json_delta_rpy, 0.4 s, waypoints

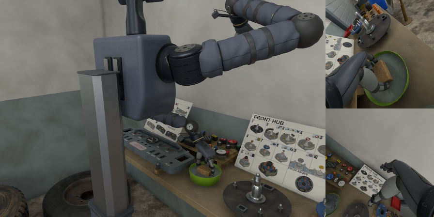R 490 -166 1438, 0 0 -100, 100 0 0, 96, tips 15 -12 123, 21 106 124, 4 106 125, -13 107 122, -28 104 102. L 365 -79 896, 0 0 -100, 1 100 0, 42, tips 17 -9 125, 14 -87 126, 6 -45 63, -10 -43 56, -22 -42 51. Base. Camera -459 -682 1492, 65 71 -27, 73 -68 -3

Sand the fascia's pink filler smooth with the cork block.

{"right": {"position": {"x": -0.2, "y": 0.4, "z": 0.0}}, "left": {"position": {"x": -0.6, "y": -0.1, "z": 1.4}, "rotation": {"roll": -0.4, "pitch": -0.3, "yaw": 0.5}, "grip": 0.28, "thumb": {"thumb_x": 1.5, "thumb_y": -40.1, "thumb_z": -9.0}, "index": {"index_x": 5.0, "index_y": 39.0, "index_z": -8.0}, "middle": {"middle_x": 0.0, "middle_y": 0.3, "middle_z": 0.5}, "ring": {"ring_x": -0.1, "ring_y": -0.2, "ring_z": -0.3}, "little": {"little_x": 0.3, "little_y": 0.0, "little_z": 0.0}}}
